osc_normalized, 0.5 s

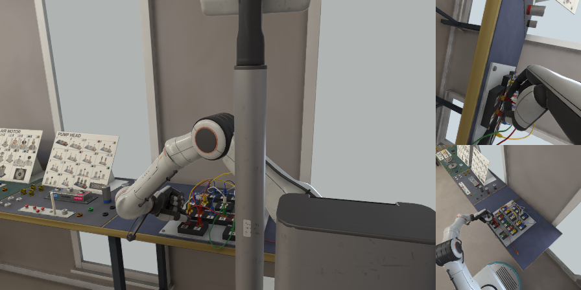R 455 480 903, 47 -74 -49, 82 56 -6, 2, tips 23 50 155, 26 82 158, 9 64 89, -14 61 80, -31 59 72. Base. Camera -566 71 1477, 93 26 -26, 27 -96 -2

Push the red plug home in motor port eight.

[0.003, -0.006, 0.090, 0.456, 0.209, -0.026, 0.88, 0.007, -0.010, 0.001, -0.001, 0.019, -0.009, -0.006, -0.012, 0.081, 0.001, -0.027, 0.063, -0.001, -0.020, 0.060, 0.000, 0.000, 0.000]
